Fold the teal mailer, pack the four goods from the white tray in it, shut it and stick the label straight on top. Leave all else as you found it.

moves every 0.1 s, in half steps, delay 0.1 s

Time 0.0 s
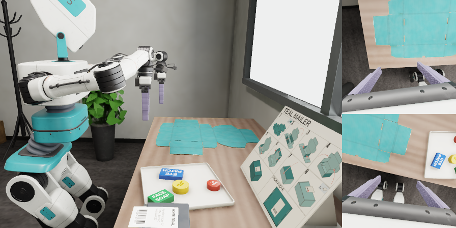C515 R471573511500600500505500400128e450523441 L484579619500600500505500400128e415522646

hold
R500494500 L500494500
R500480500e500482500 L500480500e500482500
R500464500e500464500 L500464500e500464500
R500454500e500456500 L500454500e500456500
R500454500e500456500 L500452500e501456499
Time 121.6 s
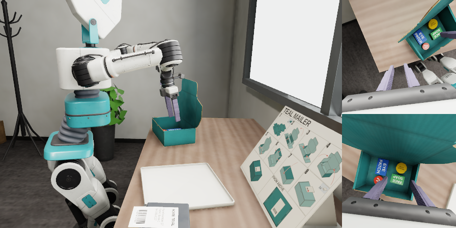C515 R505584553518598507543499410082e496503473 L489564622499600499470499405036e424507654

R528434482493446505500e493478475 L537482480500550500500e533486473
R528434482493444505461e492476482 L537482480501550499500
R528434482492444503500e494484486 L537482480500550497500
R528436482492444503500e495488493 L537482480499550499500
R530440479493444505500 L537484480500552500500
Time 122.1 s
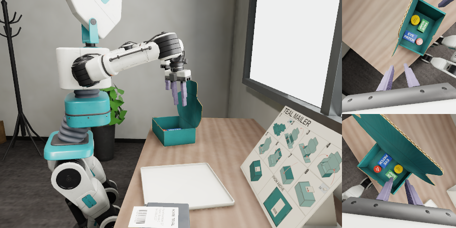C515 R511567548511599508579496439042e495498468 L498560617499600499433499426036e431504648

R533448476493446505500 L537484480500552500500
R537460474492446503500 L537484480500550500500
R541472473492446503500 L535484480500546500500
R545486468493446505500 L521490489501530499500
R551496465494446503500e503504508
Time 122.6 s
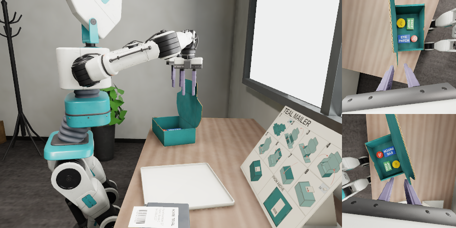C515 R521554542503600505599498487036e495498468 L508555611498600499406498465036e441503638

R554504465493448502500
R552508467493452502500
R533508479496470502500
hold
hold
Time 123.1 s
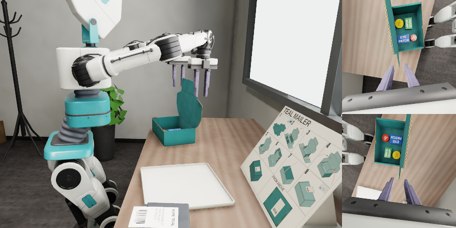C515 R534555533498600500596502529036e495500471 L509555611499600500405499470036e442503638

R500498500
hold
hold
R501520499 L501520496499500501500
R501540499499498501500 L501540496
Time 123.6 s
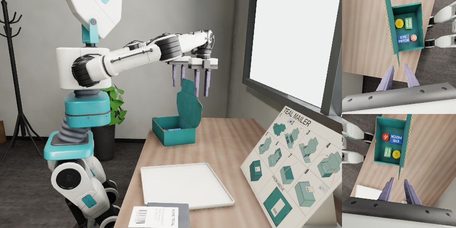C515 R534555533499600500595501530036e495500471 L509555611499600500405499470036e442503638

R501548499 L501548496499500501500
R499548499 L501546499e500516506
R499546499 L499548499e499516507
R499544499 L499544499e499518507
R500528500 L500528500
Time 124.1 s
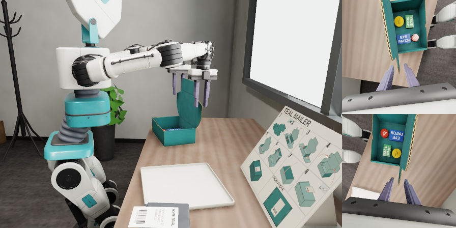C515 R534568533498600499595502531036e497506469 L509568610498600499405498470036e442508639

hold
hold
R500498500500500500464 L499498499500500500464
hold
L500500500
hold
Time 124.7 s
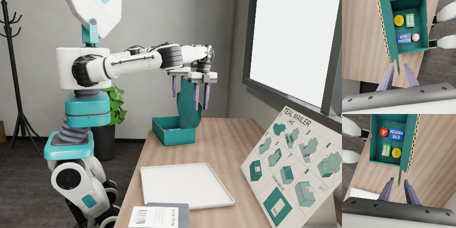C515 R534570533498600499595502531028e497507469 L509570610498600499405498470030e442510640

hold
hold
hold
hold
R486500498500536500500e497490489 L487500493500464500500
R470500497499572499500e495486482 L474500487501428501500
